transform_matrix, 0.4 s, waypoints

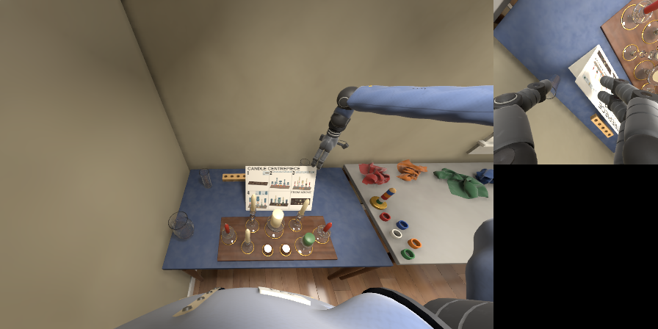R 777 -430 316, -2 2 -100, -75 66 3, 85, tips 0 -55 177, 15 53 178, -15 53 178. Base. Camera 137 -10 984, 68 0 -74, -1 -100 -1
matrix: -0.660 -0.751 -0.019 0.777 -0.751 0.660 0.016 -0.430 0.001 0.025 -1.000 0.316; gripper: 0.085; thumb: 0.000 -0.055 0.177; index: 0.015 0.053 0.178; middle: -0.015 0.053 0.178
base: 0.000 0.000 0.000

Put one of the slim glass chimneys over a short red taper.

matrix: -0.746 -0.666 -0.008 0.869 -0.666 0.746 0.006 -0.426 0.001 0.010 -1.000 0.284; thumb: 0.000 -0.054 0.177; middle: -0.015 0.054 0.178
